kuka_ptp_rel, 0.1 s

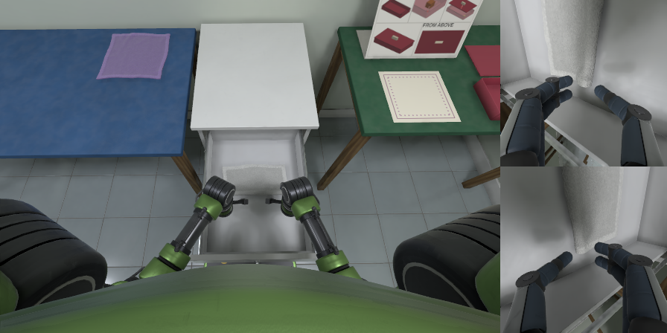R joints -20 -20 104 3 -92 20, 370 -137 674, 53 0 -85, 85 -1 53, 33, tips 0 -25 146, 12 24 146, -12 24 146. L joints -30 -17 102 4 -92 30, 368 93 674, 53 1 -85, -85 0 -53, 32, tips 0 25 146, 12 -24 147, -12 -24 147. Torso joints 595. Base. Head 0 66. Camera 91 0 1577, 41 0 -91, 0 -100 0

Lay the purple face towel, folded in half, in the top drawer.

R: PTP_REL {A1 0.05, A2 -0.03, A3 0.64, A4 -0.01, A5 -0.60, A6 -0.02}
R: GRIP(32.1)
L: PTP_REL {A1 0.00, A2 -0.08, A3 0.57, A4 0.00, A5 -0.48, A6 0.03}
L: GRIP(31.5)
